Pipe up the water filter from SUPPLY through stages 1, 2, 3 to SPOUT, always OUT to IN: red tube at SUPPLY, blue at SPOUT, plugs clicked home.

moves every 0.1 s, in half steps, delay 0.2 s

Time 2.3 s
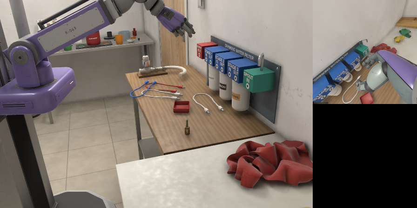C524 R526559548545570555557525421048t515515622i524580623m506578623r491531578l482532570e462529540

R500598454491534513500t500505500i500497500m500499500
R498594454489534511500t501513497i499493499m500494498r500499496l501499497
R494594454489534507500t500499500i500500499m500501500r500499500l501500501
R490594453488532505500t499497501i500503500r500500501
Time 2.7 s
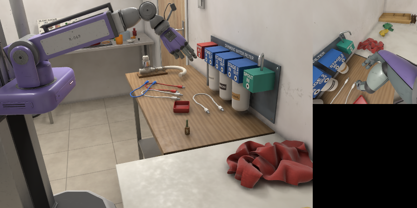C524 R527580538550578539533525409041t515519622i524576623m506575623r491532578l481533570e466543542

R484594451486532505500t499495501
R480594451484532505500
R478592454482530503500
R480590455482526501500
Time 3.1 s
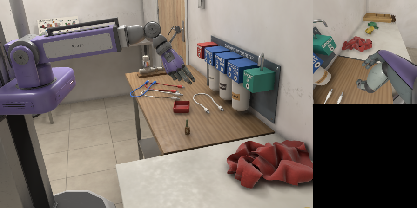C524 R525601528554582520509517402043t515519622i524577623m506577623r491531578l482532571e467560543

R483586457482522501500
R485578461484520501500
R488558471488514501500
R490536481494508500500
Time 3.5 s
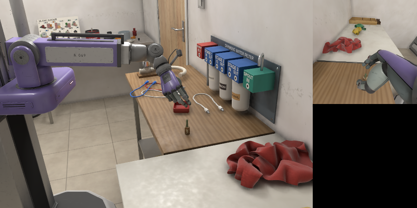C524 R521618519555584502493506400044t515518622i524577623m506577623r491531579l482532571e468573544

R493518489498504500500
hold
hold
R498498500
